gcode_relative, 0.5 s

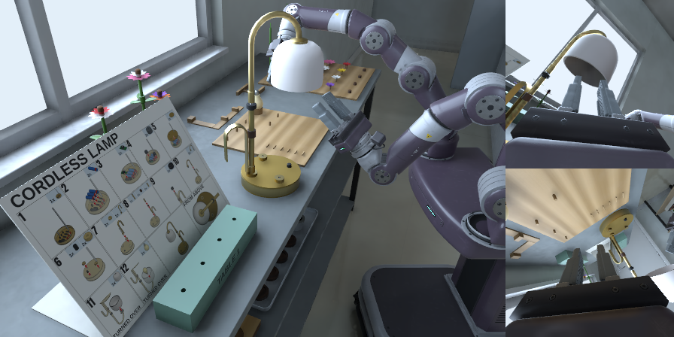R 564 -272 970, 28 67 -68, -75 60 29, 27. L 466 32 1026, 69 -27 68, -63 -68 37, 30. Base. Camera 637 920 1421, 0 -84 -55, -100 0 0

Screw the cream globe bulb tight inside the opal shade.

T1 G91 G1 X25.3 Y-94.6 Z-30.1 A-8.6 B-10.8 C-25.6 S27.0
T2 G91 G1 X-0.4 Y-0.2 Z0.2
